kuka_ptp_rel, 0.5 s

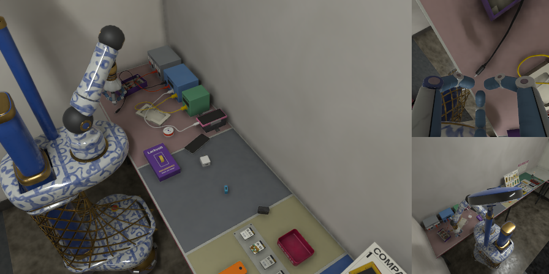R joints -18 41 46 118 -42 43 141, 277 322 66, -6 -4 -100, 63 -77 -1, 18, tips 0 -20 130, 14 8 129, -14 8 130. Torso joints 551. Base. Camera 26 -1039 1180, 35 59 -73, 86 -51 0

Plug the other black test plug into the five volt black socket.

PTP_REL {A1 -0.60, A2 0.28, A3 -0.55, A4 0.15, A5 -0.24, A6 -0.35, A7 0.61}
GRIP(26.1)
SET_thumb({thumb_x 0.0, thumb_y -7.4, thumb_z 5.4})
SET_index({index_x 13.1, index_y 7.4, index_z 8.5})
SET_middle({middle_x -13.2, middle_y 8.1, middle_z 8.6})
